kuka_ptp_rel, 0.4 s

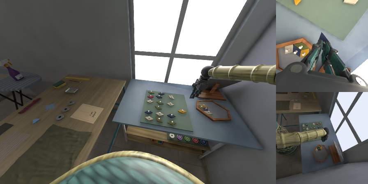R joints 113 23 45 78 122 63 -79, 892 -149 98, 0 1 -100, 88 47 1, 10. Torso joints 614. Camera 125 36 669, 67 33 -67, 45 -89 0

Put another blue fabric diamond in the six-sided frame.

PTP_REL {A1 -1.09, A2 4.55, A3 -1.18, A4 -2.19, A5 -1.01, A6 0.21, A7 -9.86}
GRIP(0.0)
